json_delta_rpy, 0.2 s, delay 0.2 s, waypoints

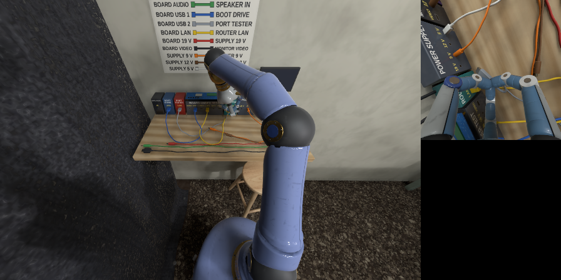R 589 45 79, 22 -36 -91, -47 78 -42, 0, tips 0 -6 131, 8 4 133, -8 4 133. Base. Head 0 44. Camera 23 151 439, 72 0 -69, 0 -100 0

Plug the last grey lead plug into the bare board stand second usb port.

{"arm": {"position": {"x": 5.8, "y": 72.9, "z": 0.1}, "rotation": {"roll": 0.6, "pitch": -3.7, "yaw": 26.0}, "thumb": {"thumb_x": 0.0, "thumb_y": 7.7, "thumb_z": -5.1}, "index": {"index_x": -15.0, "index_y": -7.1, "index_z": -12.2}, "middle": {"middle_x": 14.8, "middle_y": -7.8, "middle_z": -12.3}}, "base": {"forward": 0.3, "left": 0.0, "turn_left": 0.0}, "head": {"pan": -0.3, "tilt": 0.0}}
